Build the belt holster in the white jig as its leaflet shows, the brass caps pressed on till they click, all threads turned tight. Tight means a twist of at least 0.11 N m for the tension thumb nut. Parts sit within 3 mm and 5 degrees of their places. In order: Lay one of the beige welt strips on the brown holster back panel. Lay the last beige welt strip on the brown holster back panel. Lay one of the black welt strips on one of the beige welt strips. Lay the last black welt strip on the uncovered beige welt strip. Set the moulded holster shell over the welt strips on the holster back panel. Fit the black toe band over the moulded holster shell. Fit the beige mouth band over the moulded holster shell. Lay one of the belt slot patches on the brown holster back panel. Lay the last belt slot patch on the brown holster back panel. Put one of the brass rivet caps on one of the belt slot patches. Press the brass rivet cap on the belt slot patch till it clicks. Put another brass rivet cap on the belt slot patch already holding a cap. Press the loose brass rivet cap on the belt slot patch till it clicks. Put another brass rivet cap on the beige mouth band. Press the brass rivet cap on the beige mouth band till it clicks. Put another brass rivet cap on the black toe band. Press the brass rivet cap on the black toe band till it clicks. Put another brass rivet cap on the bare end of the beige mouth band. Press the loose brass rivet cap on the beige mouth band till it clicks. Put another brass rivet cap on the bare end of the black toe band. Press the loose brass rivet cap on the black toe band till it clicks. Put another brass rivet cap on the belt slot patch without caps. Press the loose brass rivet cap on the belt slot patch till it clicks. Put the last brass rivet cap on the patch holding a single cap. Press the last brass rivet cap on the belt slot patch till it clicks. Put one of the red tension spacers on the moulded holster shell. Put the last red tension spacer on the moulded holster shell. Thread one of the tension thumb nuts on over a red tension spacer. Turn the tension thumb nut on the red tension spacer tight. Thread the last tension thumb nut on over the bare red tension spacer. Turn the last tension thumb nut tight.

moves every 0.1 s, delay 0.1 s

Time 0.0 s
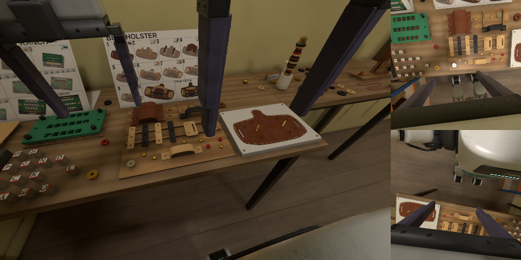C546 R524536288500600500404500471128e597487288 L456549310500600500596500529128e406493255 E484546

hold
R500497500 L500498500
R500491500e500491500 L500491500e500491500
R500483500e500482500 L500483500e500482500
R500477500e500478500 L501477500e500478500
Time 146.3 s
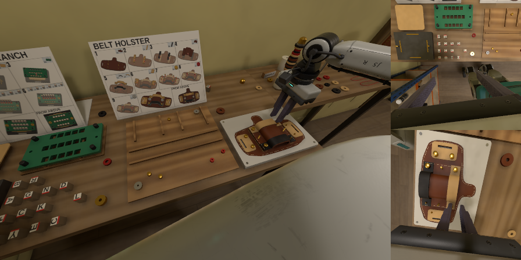C552 R585612352500600500469500595024e629538291 L409546249500600500590500544128e380512189 E475552

hold
hold
R500509500
R500503500
R498491501
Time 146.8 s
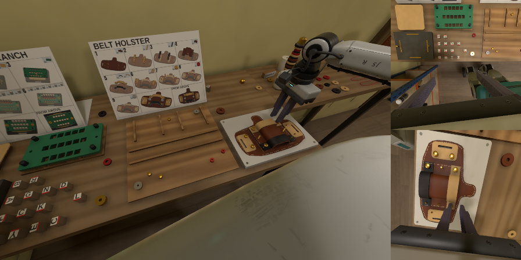C552 R585612351501600499469501595024e628538291 L409546249500600500590500544128e380512189 E475552

R492478501
R474477501
R456485502e485504525
R444494504e477505535
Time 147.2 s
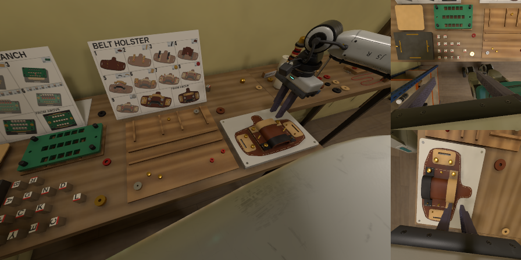C552 R582605351500600500469500595024e627538293 L409545249500600500590500544128e380511189 E475552

R437498505e469507539
R435499504e463508540
R435500503e459507538
R436501504
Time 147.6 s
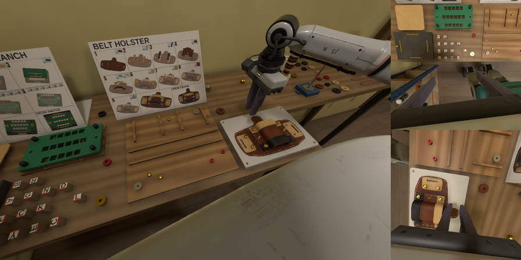C552 R553603353500600500469500595024e614542309 L409546249500600500590500544128e380512189 E475552

R436501504
R435500504
R435500503
R435500504
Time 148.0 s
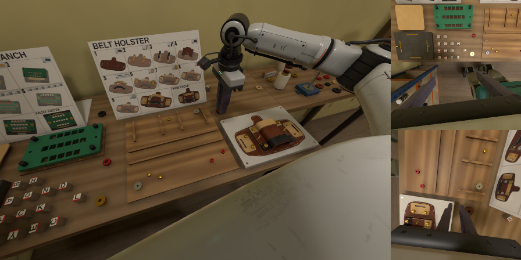C552 R524603354501600500469501595024e592544323 L409545249500600500590500544128e380511189 E475552

R435500504
R435500504
R436501504
R441507504
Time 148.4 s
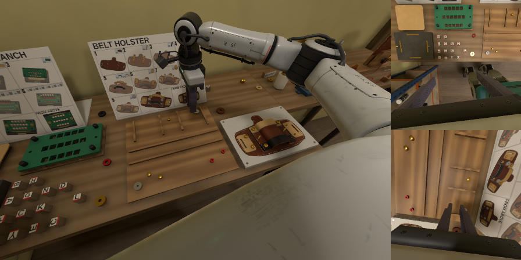C552 R496603355501600499469501595024e565544330 L409545249500600500590500544128e380511189 E475552

R449513503
R469519502
R488522502501499501500
R499516502
